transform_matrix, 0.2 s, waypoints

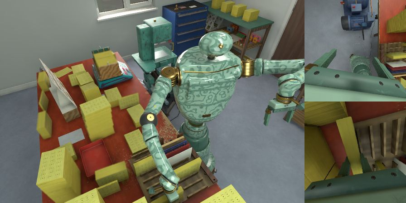R 577 -347 125, 0 -1 -100, -95 -31 0, 29. L 408 246 412, 24 0 -97, 1 -100 0, 110. Base. Camera 939 -441 1156, -73 8 -68, 14 99 -4
right matrix: 0.314 -0.949 0.003 0.577 -0.949 -0.314 -0.005 -0.347 0.006 -0.001 -1.000 0.125; gripper: 0.029
left matrix: 0.970 0.013 0.244 0.408 0.013 -1.000 0.001 0.246 0.244 0.002 -0.970 0.412; gripper: 0.110
base: 0.000 0.000 0.000

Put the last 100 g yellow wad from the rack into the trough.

right matrix: 0.314 -0.949 0.004 0.578 -0.949 -0.314 -0.006 -0.348 0.007 -0.002 -1.000 0.126; gripper: 0.022
left matrix: 0.970 0.013 0.244 0.408 0.013 -1.000 0.001 0.246 0.244 0.003 -0.970 0.412
base: 0.000 0.000 0.001
